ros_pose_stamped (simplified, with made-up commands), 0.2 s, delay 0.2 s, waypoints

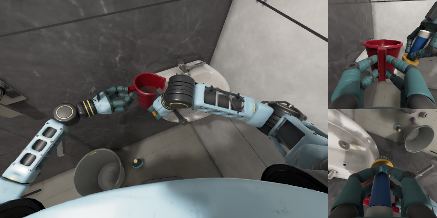R 403 -26 1030, 36 21 -91, -59 81 -5, 0, tips 19 -5 128, 19 5 129, -19 12 129, -19 -15 130. L 472 93 1045, 42 -88 -21, -91 -43 -1, 11, tips 18 12 130, 19 -14 131, -19 -14 131, -19 13 130. Base. Camera 121 -6 1504, 51 -6 -86, -12 -99 0
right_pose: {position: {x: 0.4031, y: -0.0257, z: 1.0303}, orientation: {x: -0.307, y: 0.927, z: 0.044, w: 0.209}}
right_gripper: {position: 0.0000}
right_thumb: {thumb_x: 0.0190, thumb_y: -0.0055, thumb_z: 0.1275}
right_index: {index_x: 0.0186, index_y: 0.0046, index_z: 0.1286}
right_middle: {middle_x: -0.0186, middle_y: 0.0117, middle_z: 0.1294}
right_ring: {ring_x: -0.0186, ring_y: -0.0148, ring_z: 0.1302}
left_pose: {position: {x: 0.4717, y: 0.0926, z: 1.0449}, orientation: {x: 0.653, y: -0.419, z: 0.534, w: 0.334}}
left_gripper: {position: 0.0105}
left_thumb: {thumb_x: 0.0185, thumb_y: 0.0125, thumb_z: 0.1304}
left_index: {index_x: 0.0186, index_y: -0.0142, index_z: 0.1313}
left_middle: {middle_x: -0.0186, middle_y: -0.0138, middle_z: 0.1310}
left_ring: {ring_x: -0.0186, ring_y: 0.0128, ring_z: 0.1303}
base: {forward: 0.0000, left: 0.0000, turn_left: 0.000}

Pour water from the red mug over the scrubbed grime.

right_pose: {position: {x: 0.4032, y: -0.0256, z: 1.0305}, orientation: {x: -0.307, y: 0.927, z: 0.045, w: 0.210}}
right_gripper: {position: 0.0002}
right_thumb: {thumb_x: 0.0180, thumb_y: 0.0109, thumb_z: 0.1180}
right_index: {index_x: 0.0186, index_y: -0.0239, index_z: 0.1077}
right_middle: {middle_x: -0.0186, middle_y: -0.0205, middle_z: 0.1079}
right_ring: {ring_x: -0.0186, ring_y: 0.0200, ring_z: 0.1084}
left_pose: {position: {x: 0.4712, y: 0.0922, z: 1.0459}, orientation: {x: 0.649, y: -0.417, z: 0.539, w: 0.338}}
left_gripper: {position: 0.0000}
left_thumb: {thumb_x: 0.0185, thumb_y: -0.0136, thumb_z: 0.1154}
left_index: {index_x: 0.0186, index_y: 0.0267, index_z: 0.1013}
left_middle: {middle_x: -0.0186, middle_y: 0.0260, middle_z: 0.1021}
left_ring: {ring_x: -0.0186, ring_y: -0.0250, ring_z: 0.1031}
base: {forward: 0.0002, left: -0.0001, turn_left: 0.001}
